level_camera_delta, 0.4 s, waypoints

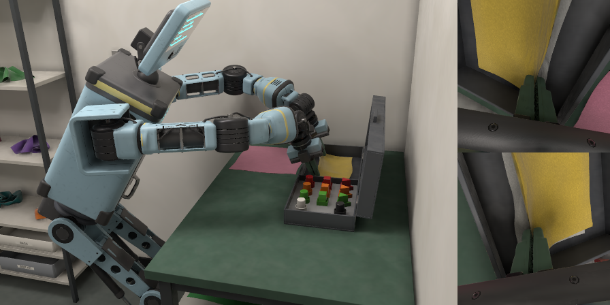R 263 683 1462, 38 92 5, 89 -35 -28, 2. L 320 682 1648, 38 92 6, -89 36 27, 2. Base. Camera 718, -2 37 93, 100 5 0

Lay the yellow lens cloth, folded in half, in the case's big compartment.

R500500500501500499515 L500500500500500499515 B500500500
